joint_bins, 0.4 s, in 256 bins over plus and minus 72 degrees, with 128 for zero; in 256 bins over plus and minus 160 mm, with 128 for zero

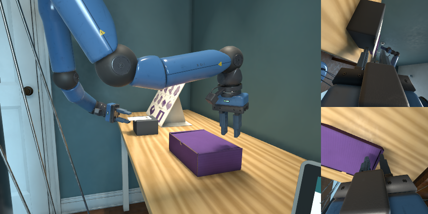R joints -3 22 78 5 -91 -28, 604 -164 124, 16 10 -98, 52 -85 0, 30. L joints 66 3 62 72 -103 -28, 374 365 79, 72 -67 -17, 13 -12 98, 35. Torso joints 762. Base. Camera 181 -720 309, 32 93 -16, 95 -32 0

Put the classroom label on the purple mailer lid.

128 128 128 128 128 128 81 128 128 128 128 128 128 0 128 128 128 128
